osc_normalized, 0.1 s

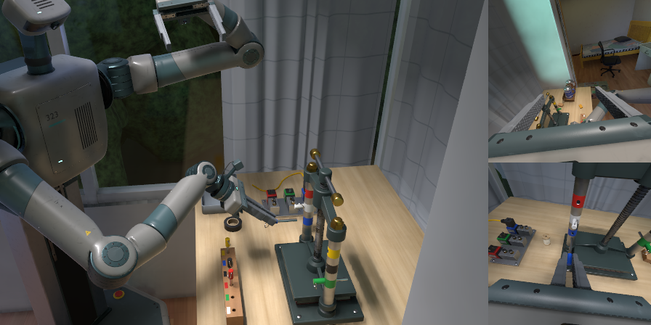R 626 228 926, 63 44 -65, 57 -82 0, 12. L 428 184 1446, 69 -61 -40, -69 -72 -9, 128. Camera 1070 -727 1756, -42 75 -52, 88 48 -1

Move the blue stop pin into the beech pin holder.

[-0.018, -0.025, 0.013, -0.104, -0.056, 0.118, 0.99, 0.000, 0.000, 0.000, 0.000, 0.000, 0.000, -1.00]
